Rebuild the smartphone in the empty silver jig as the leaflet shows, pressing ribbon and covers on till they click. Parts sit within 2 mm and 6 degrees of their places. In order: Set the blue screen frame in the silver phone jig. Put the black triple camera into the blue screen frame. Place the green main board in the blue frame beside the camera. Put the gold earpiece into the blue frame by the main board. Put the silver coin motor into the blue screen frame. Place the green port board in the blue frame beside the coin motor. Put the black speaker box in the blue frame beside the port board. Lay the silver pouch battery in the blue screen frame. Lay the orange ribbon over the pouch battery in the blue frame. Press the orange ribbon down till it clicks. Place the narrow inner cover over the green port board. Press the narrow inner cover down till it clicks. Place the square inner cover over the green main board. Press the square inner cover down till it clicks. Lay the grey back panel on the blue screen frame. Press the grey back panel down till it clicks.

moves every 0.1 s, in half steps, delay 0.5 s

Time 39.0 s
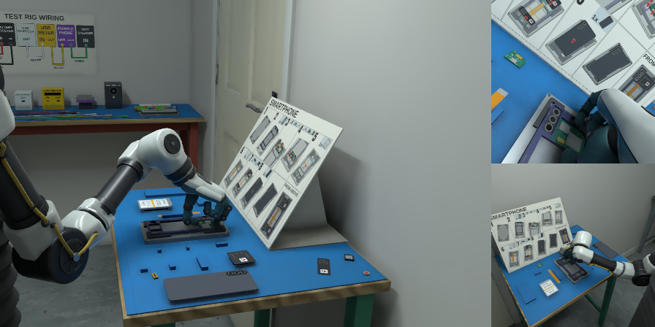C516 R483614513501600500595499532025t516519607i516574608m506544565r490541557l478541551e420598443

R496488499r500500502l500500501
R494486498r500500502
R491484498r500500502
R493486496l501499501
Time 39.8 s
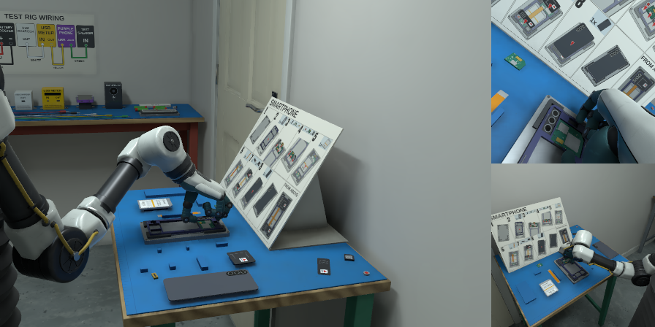C516 R482612513501600500595499532025t516519607i516575607m506543574r490540565l478540558e420598443

hold
hold
R489496488498486499500t501512500i501488501
R481496476498470499500
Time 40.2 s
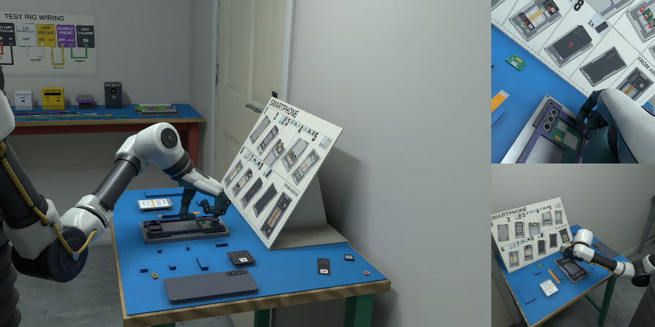C516 R481610513501600500595499532025t516519607i516575607m506543574r490540566l479539559e420598444

R474494466498452499500i501495500
R470494458497436500500t500499500i501498499
R470494455498426499500t500495499i501496498m500500499r500500499l501500499
R473494457498422499500t500499500i500498500m500501501r500501500l500499500
R476496463500422500500t500503500
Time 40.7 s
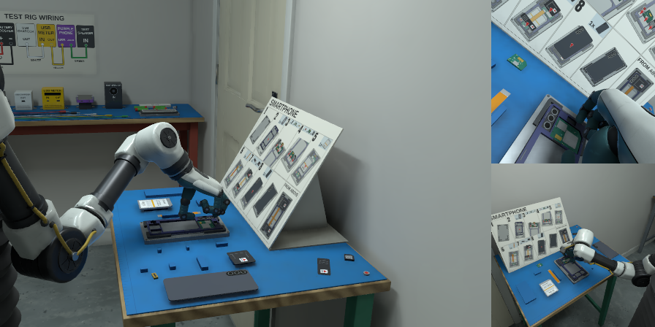C516 R480610511501600499592499538016t517525607i517568608m506543574r490540566l478540560e419599439

R478496464500424500500m500500501r500500501
R478496467500428500500t500501499i500498499
R480496468500430500500t500501500i500499500
R483496470500432500500
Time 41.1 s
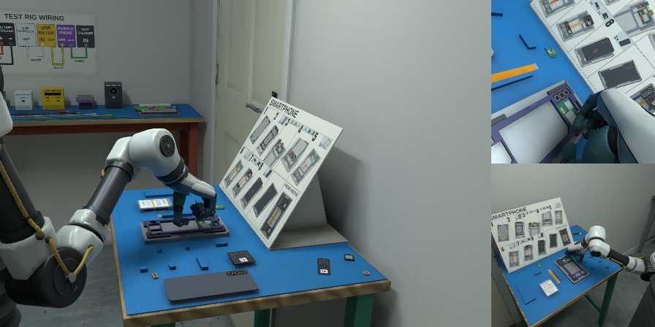C516 R474610502503600499564499577012t517526606i518563607m506543573r490540566l479539559e430599417

R484496472500432500500i500501500
R487498471500432500500
R492498472500434500500
R492498472500436500500
